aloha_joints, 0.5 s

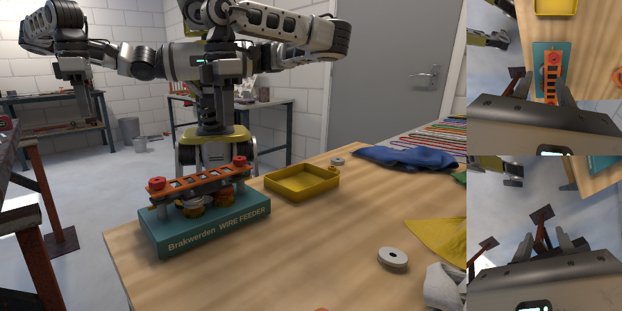R joints 138 69 -124 121 -70 92 -61, 349 -295 240, -1 0 -100, 95 31 -1, 46. L joints 94 20 -81 93 95 -101 1, 436 41 219, 0 0 -100, 95 30 0, 46. Torso joints 395. Base. Camera 1008 39 327, -95 3 -32, 5 100 -5
[1.647, 0.352, -1.409, 1.615, 1.654, -1.755, 0.010, 0.41, 2.401, 1.200, -2.158, 2.104, -1.227, 1.610, -1.058, 0.42, 0.395, 0.000, 0.000, 0.000]

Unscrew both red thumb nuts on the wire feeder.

[1.596, 0.381, -1.418, 1.630, 1.607, -1.733, -1.035, 0.41, 2.267, 0.941, -2.157, 1.965, -1.208, 1.430, 0.007, 0.42, 0.394, 0.000, 0.000, 0.000]
